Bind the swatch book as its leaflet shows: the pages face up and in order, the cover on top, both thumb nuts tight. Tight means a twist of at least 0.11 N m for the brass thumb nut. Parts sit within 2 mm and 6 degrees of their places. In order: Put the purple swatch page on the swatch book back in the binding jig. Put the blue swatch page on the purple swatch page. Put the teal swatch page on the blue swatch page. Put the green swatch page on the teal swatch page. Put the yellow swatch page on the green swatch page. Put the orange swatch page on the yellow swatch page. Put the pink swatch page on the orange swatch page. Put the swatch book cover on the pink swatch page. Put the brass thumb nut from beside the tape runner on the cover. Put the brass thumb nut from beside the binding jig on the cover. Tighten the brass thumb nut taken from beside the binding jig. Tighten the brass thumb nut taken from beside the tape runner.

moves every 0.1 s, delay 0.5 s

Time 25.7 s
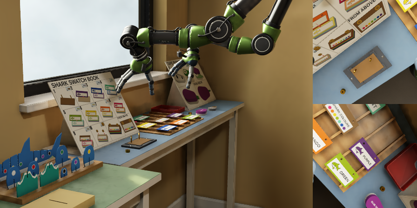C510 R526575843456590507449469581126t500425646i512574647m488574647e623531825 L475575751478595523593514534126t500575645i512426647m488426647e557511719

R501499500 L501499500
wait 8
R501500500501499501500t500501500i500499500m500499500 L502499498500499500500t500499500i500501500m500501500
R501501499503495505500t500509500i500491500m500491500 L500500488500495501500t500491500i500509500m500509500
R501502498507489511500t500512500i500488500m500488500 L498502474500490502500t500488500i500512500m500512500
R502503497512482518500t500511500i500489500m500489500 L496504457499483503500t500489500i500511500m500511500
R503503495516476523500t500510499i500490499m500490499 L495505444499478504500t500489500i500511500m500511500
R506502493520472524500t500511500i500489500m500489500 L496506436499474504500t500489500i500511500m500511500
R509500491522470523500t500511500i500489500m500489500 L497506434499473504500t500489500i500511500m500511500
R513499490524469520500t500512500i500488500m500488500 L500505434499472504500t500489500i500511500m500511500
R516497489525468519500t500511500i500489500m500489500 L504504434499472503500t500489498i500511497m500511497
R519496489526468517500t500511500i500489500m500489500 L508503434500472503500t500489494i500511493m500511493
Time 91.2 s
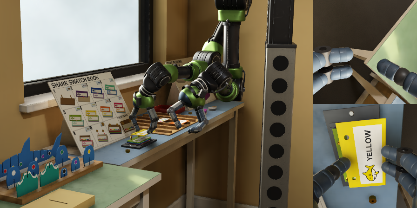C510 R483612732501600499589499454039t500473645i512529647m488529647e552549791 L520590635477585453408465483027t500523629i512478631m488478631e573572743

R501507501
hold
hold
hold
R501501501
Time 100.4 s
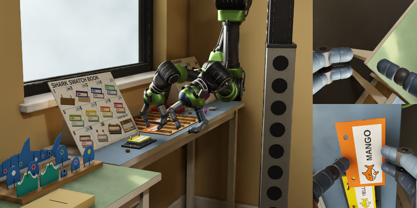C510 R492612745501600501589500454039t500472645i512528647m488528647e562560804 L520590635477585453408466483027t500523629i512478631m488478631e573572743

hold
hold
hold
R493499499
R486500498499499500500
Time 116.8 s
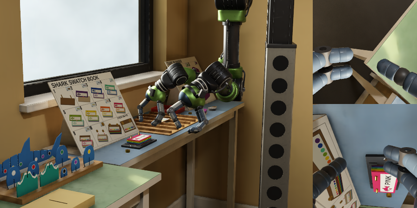C510 R490610769466591475585519451047t500467645i512532647m488532647e588572837 L520591635476585453408465483027t500523629i512478631m488478631e573572743

R515502561513501483500
R515502562512501482500
R514502559510501481500
R512502551508501480500
R509501541506500481500
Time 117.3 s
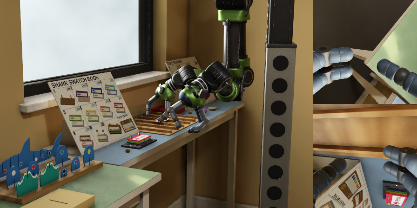C510 R497611797464592483584523451047t500467645i512532647m488531647e603572848 L520590635476585453408465483027t500523629i512478631m488478631e573572743

R506501529504500487500
R504500518
R503500510
hold
hold
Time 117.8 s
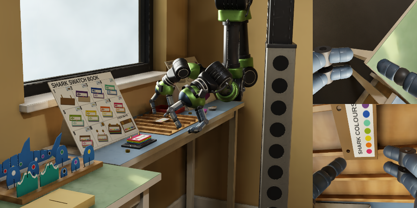C510 R504612823492600497588506452047t500467645i512532647m488531647e603572844 L520590635476585453408465483027t500523629i512478631m488478631e573572743

hold
hold
hold
R498506496
R496512492
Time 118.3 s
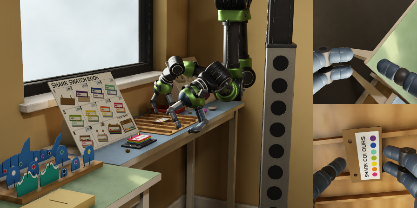C510 R505613830500600500588500452047t500467645i512532647m488531647e603572843 L520590635476585453408465483027t500523629i512478631m488478631e573572743

R495517492500501500500
R496517494
R498512497
R500505499500500501500
hold
hold
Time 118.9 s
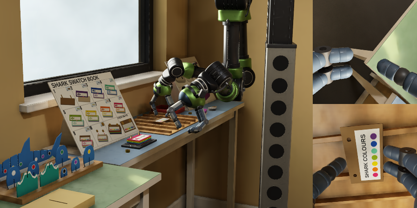C510 R504616828500600500588500452047t500467645i512532647m488531647e601572843 L520590635476585453408465483027t500523629i512478631m488478631e573572743

hold
Rt500508500i500492500m500492500
R501501500t500512500i500488500m500488500
Rt500512500i500488500m500488500
Rt500501499i500499499m500499499
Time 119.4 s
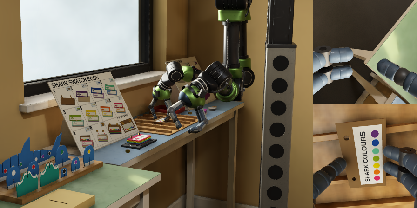C510 R503619827500600500588500452047t500467645i512532647m488531647e601572843 L520590635476585453408465483027t500523629i512478631m488478631e573572743

Rt500506497i500497498m500497498
Rt500510496i500494497m500493497
Rt500511497i500492498
hold
hold
hold
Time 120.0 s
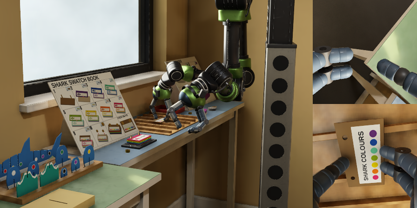C510 R503619827500600500588500452039t500471646i512527647m488527647e601572843 L520590635476585453408465483027t500523629i512478631m488478631e573572743

hold
R500501500
R500495500
R500485500
R499477490
R496478472
R493484455
R491492444
R490497440
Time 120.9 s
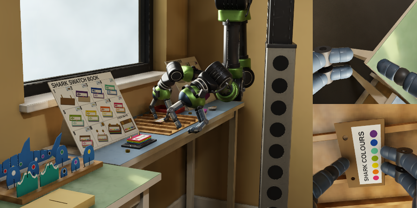C510 R503618827500600500588500452040t500471645i512528646m488528646e601572843 L520590635476585453408465483027t500523629i512478631m488478631e573572743

R490499439500499500500
R490500439
R491500439
R491500440
R491499440499499499500
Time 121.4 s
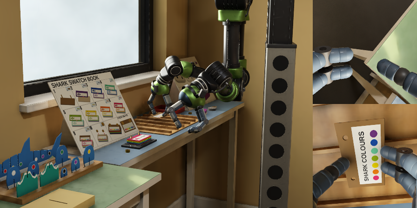C510 R500611811499600501588501452040t500471645i512528646m488528646e590573839 L520590635477585453408465483027t500523629i512478631m488478631e573572743

R490499440
R490499439
R490499439
R491499439
R491499440499499501500
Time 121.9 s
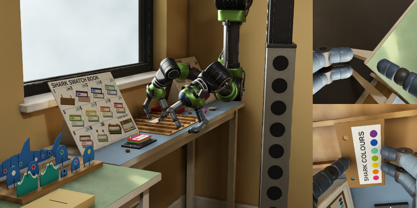C510 R495611783500600501588501452040t500471645i512528646m488528646e576570827 L520590635477585453408466483027t500523629i512478631m488478631e573572743

R491499442
R492499447
R493499456
R495499467
R497499478
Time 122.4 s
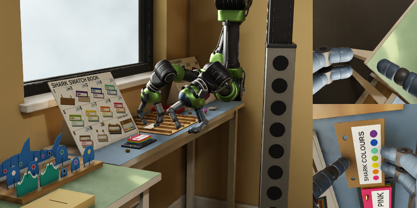C510 R490611756501600501588500453040t500471645i512528646m488528646e563563808 L520591634477585453408466483027t500523629i512478631m488478631e573572743

R499499488
hold
hold
hold
R492500498499500499500
